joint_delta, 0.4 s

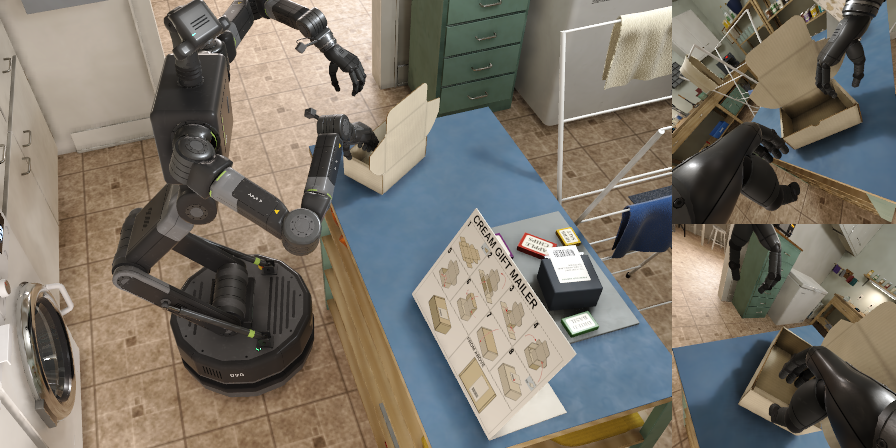R joints 70 33 -64 116 62 -69 30, 437 4 112, 0 14 -99, 67 74 10, 39, tips 15 21 124, 21 75 125, 4 75 125, -12 75 122, -28 77 109. L joints 94 76 -81 127 82 -58 26, 418 230 164, 6 -9 -99, -86 50 -10, 44, tips 15 -17 124, 21 -76 125, 4 -76 125, -13 -77 122, -28 -78 110. Torso joints 279. Base. Camera 402 -1499 1412, -2 68 -73, 100 -2 -4

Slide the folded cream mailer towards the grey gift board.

R430511482473475566469492t500505500i500494500m500494500r500492500l500492500 L500500500500500500500499t500499501m500500500r500500500l500500500 B500500500
